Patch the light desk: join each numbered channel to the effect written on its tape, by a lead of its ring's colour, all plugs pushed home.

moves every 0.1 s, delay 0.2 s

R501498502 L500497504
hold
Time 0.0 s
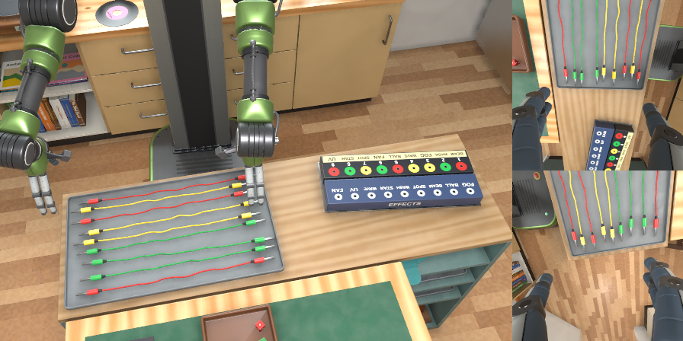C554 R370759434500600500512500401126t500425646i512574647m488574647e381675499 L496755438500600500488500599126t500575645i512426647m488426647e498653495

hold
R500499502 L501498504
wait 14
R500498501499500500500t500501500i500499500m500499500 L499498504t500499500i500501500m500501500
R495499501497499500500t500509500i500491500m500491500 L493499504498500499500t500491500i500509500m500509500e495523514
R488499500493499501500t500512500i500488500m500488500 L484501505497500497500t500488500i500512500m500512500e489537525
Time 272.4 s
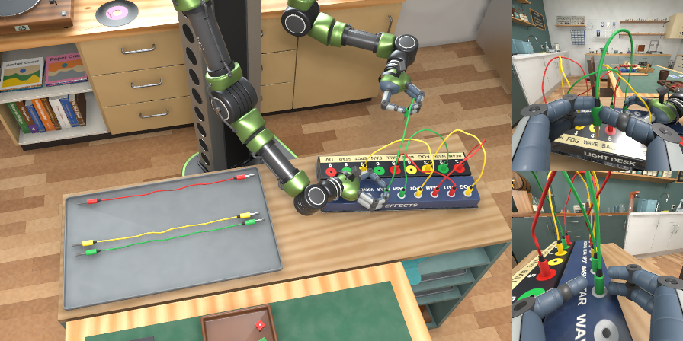C554 R591798454599514492493492401024t500479630i512520630m488519631e482745494 L607766500521510403402509480004t500510626i512489630m488489630e533751592

R450488504 L483503497
R442485506 L467506493
R437483506 L453509490
R435480506500502499500 L440513487
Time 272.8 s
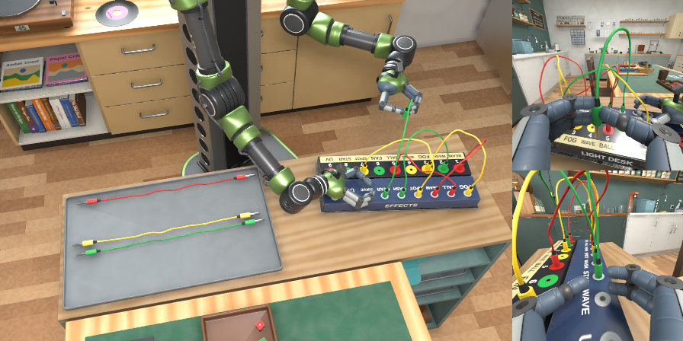C554 R579796455599515492493492401022t500480630i512519631m488519631e474748500 L604766499521511403402509480004t500510626i512489630m488489630e532751593

R434478506500503499500 L433515486
R434475507500505499500 L431516484
R434472507499506500500 L434518481
R434471507499508500500 L442522475
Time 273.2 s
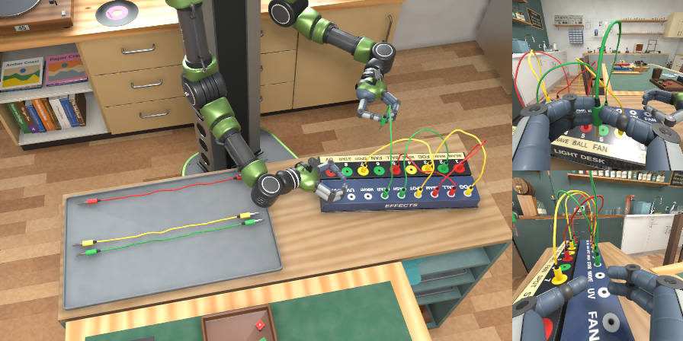C554 R559790457599514490491492401022t500480630i512519631m488519631e461751512 L587770495521511403402509480004t500510626i512489630m488489630e524749600

R435470507500509500500 L452526469
R437470507500509499500 L465529465
R441471506500508499500 L477530463
R451476505500507499500 L488528466
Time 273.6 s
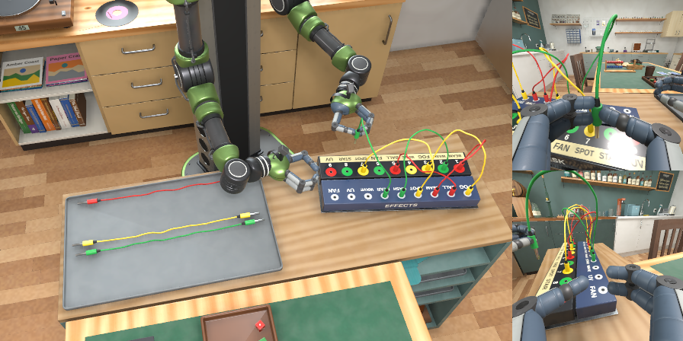C554 R539781458597515483484492402022t500480630i512519631m488519631e454751527 L569777487521510403403509480004t500510626i512489630m488489630e525747611

R463482504 L495526472
R478489502500503500500 L499520480
L500514486
L501508492
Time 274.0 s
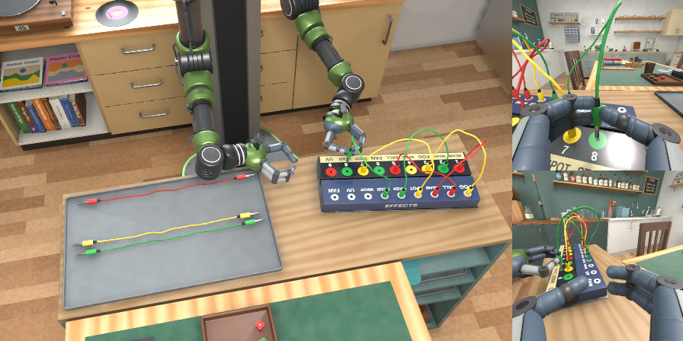C554 R524774460596514476477492403022t500480630i512519631m488519631e453750539 L565785477521510403402509480004t500510626i512489630m488489630e533749607

R498499501
hold
hold
hold
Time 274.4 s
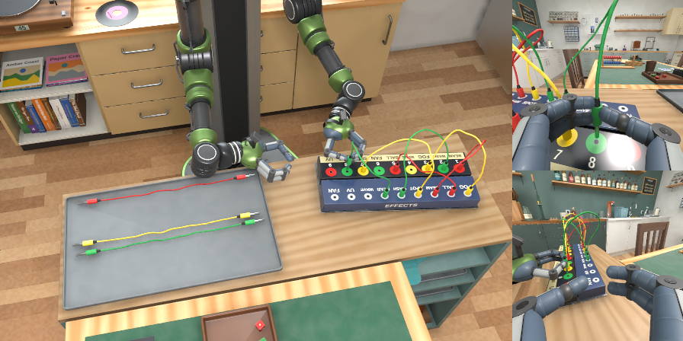C554 R522773460596514475476492403022t500480630i512519631m488519631e454749541 L566788474521510403402509480004t500510626i512489630m488489630e536750604

hold
L500501501
L500502501
L500505501499500500500
L500507501
L500508501
L500508500
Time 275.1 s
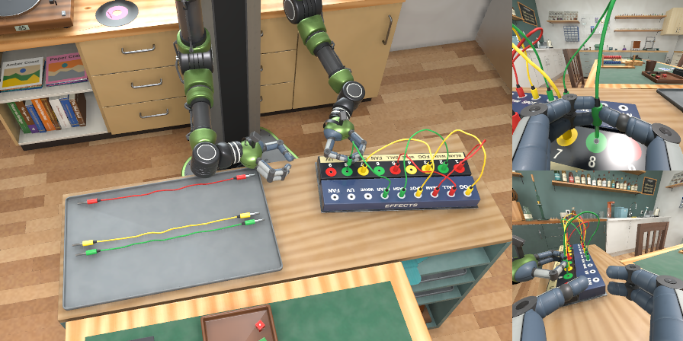C554 R522773460596514475476492403022t500480630i512519631m488519631e454749541 L566789474521510403402509480004t500510626i512489630m488489630e536750603

L500506500
L500505501
hold
L500501501
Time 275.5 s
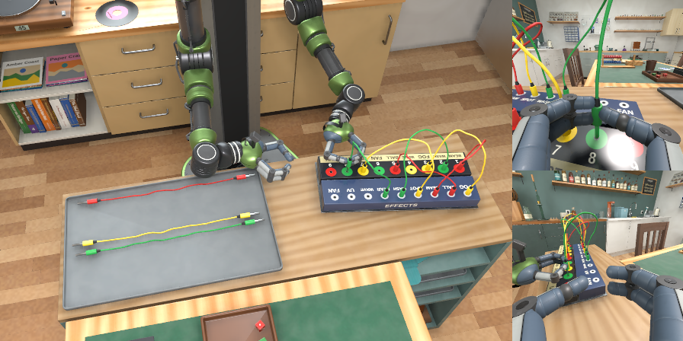C554 R522773460596514475476492403022t500480630i512519631m488519631e454749541 L566792474521510403402509480004t500510626i512489630m488489630e536750602

hold
hold
hold
hold
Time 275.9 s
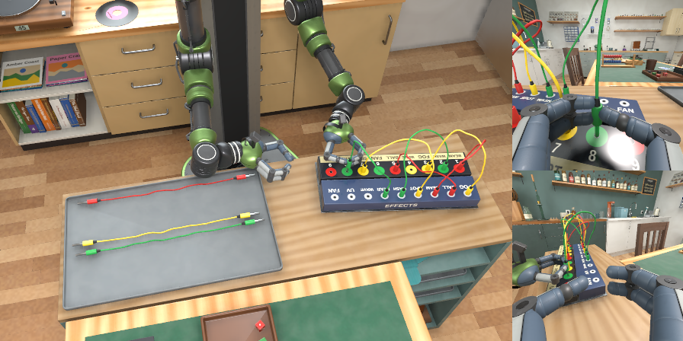C554 R522773460596514475476492403022t500480630i512519631m488519631e454749541 L566792474521510403402509480004t500510626i512489630m488489630e536750602

L499502501
L499504501
L500508501
L500511500
L500513500
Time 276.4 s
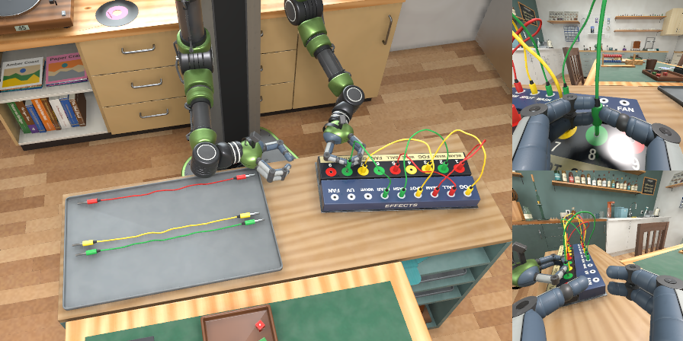C554 R522773460596514475476492403022t500480630i512519631m488519631e454749541 L566793474521510403402509480004t500510626i512489630m488489630e536750602

L499515501
R500500500 L499516502
L498516502
L498517503
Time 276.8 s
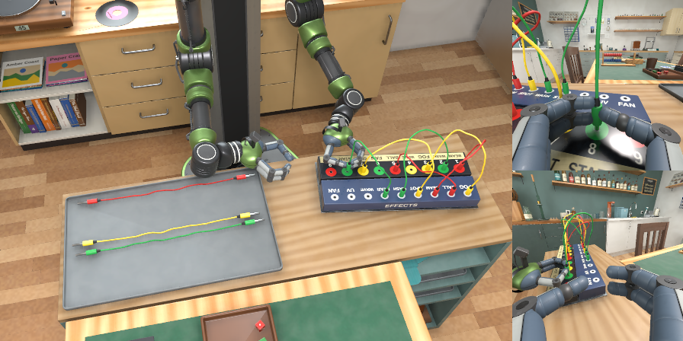C554 R522773460596514475476492403022t500480630i512519631m488519631e454749541 L566796474521509403402509480004t500510625i512489630m488488630e537751600

L498515502
hold
hold
hold
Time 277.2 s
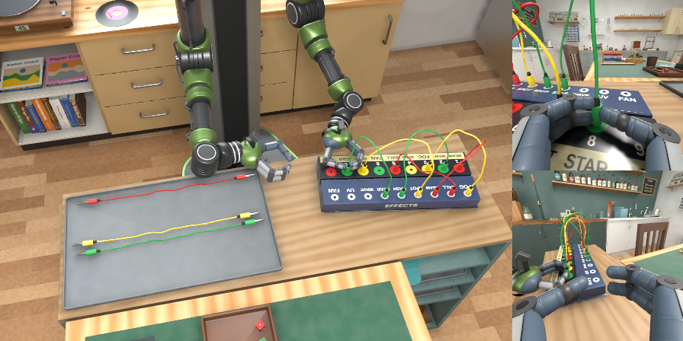C554 R522773460596514475476492403022t500480630i512519631m488519631e454749541 L566799474521509403402509480004t500510625i512489630m488488630e538751599

hold
hold
hold
hold
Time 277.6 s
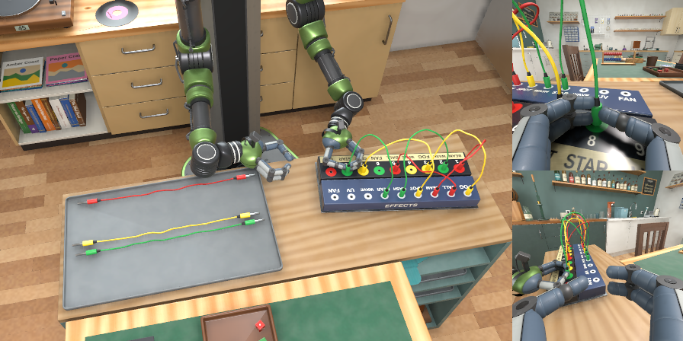C554 R522773460596514475476492403022t500480630i512519631m488519631e454749541 L566799474521509403402509480004t500510625i512489630m488488630e538751599

hold
L499506502t500488492i500513493m500513493
L499503501t500496498i500505498m500505498
L499500500t500501500i500499500m500499500
L499499500t500502500i500498500m500498500
Lt500503500i500497500m500497500
Lt500504500i500497500m500497500
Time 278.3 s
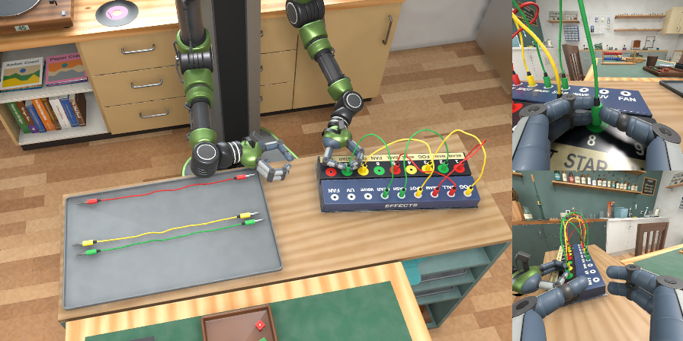C554 R522773460596514475476492403022t500480630i512519631m488519631e454749541 L566799474521510403402509480006t500511626i512487631m488487631e538751600

L499498503t500507502i500494500m500495500
L498498507t500507503i500494500
L496497516t500505503i500496500
L495496524i500499500m500499500
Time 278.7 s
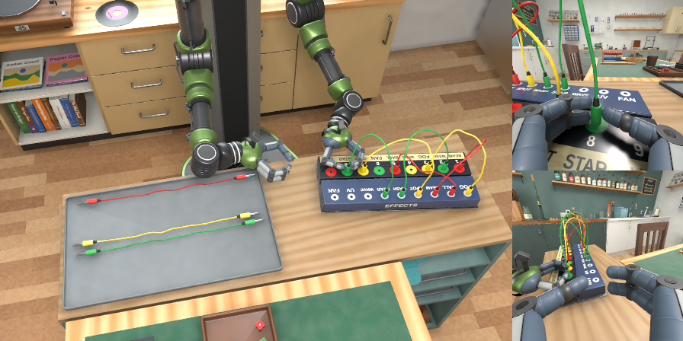C554 R522773460596514475476492403022t500480630i512519631m488519631e454749541 L566799474521510403402509480014t500515626i512484631m488484631e538751600

L493493533
L492490541
L490484546
L490477548
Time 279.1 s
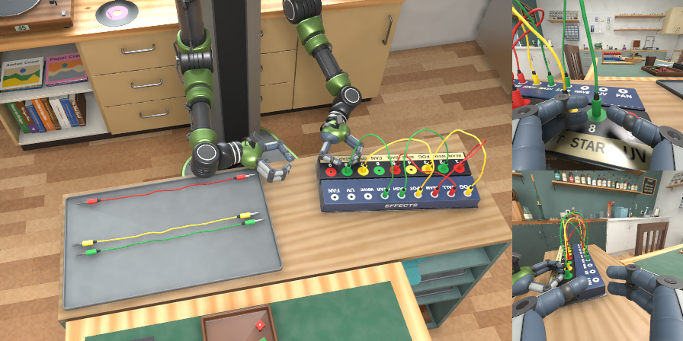C554 R522773460596514475476492403022t500480630i512519631m488519631e454749541 L564798480521510403402509480022t500520629i512480631m488481631e535750605

L490467546
L491458542
L492453537
L493454532
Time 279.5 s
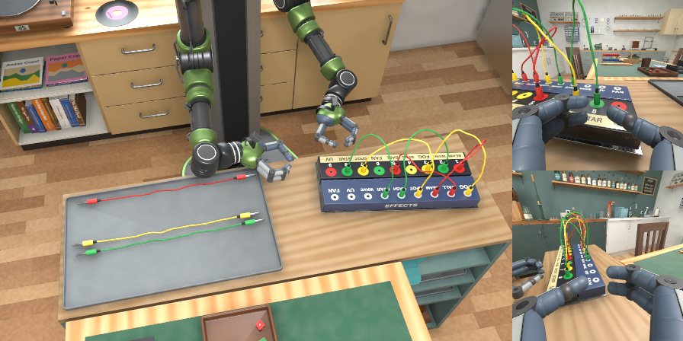C554 R522773460596514475476492403022t500480630i512519631m488519631e454749541 L562792494521510403402509480022t500520629i512480631m488481631e525745616

L495461525
L496471518
L498482510
L499491505
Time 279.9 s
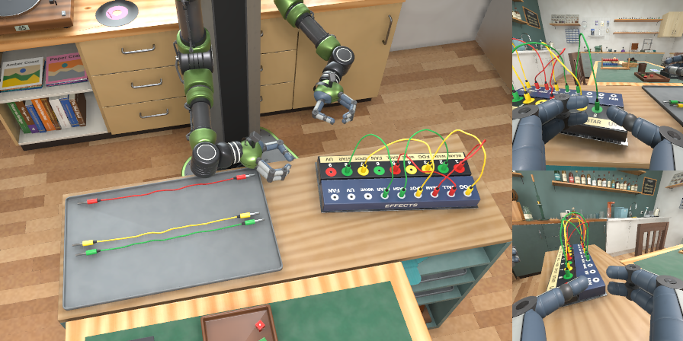C554 R522773460596514475476492403022t500480630i512519631m488519631e454749541 L559778504521510403402509480022t500520629i512480631m488481631e513739623

hold
hold
hold
hold
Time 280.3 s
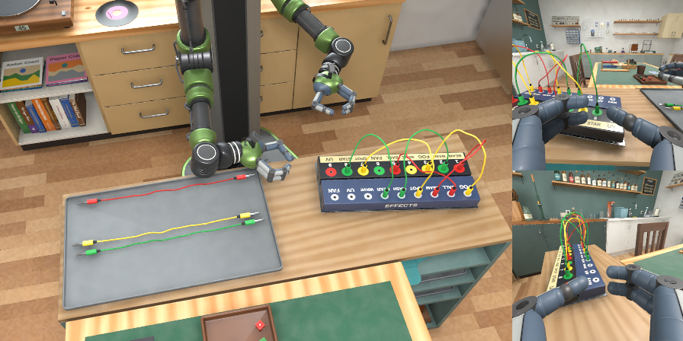C554 R522773460596514475476492403022t500480630i512519631m488519631e454749541 L559774507521510403402509480022t500520629i512480631m488481631e510737624

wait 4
B500500497
L500500500 B499501487
B498503473
B496505458
B495507445
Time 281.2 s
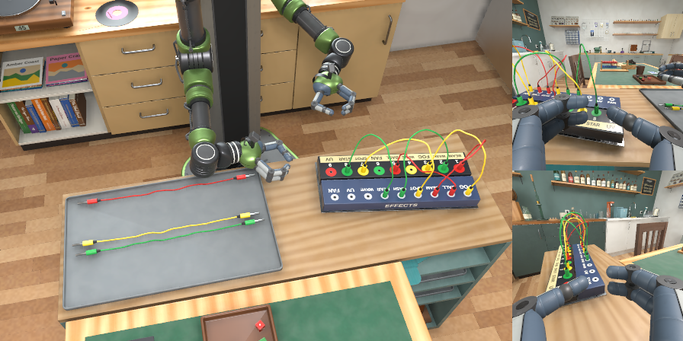C554 R521773459595514474475492404022t500480630i512519631m488519631e454749541 L558774506520510402402509481022t500520629i512480631m488481631e510737624

B494508435
B494509428
B494509423
B494509421
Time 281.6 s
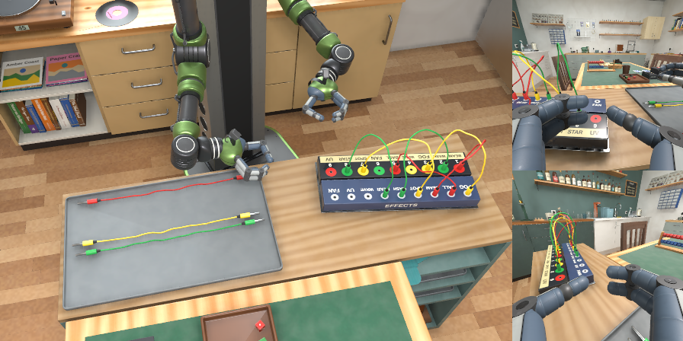C554 R505773459591514460461492408022t500480630i512519631m488519631e451749550 L549774499505510401400509496022t500520629i512480631m488481631e519737623

B494509423
B494508429
B495508436
B496506446
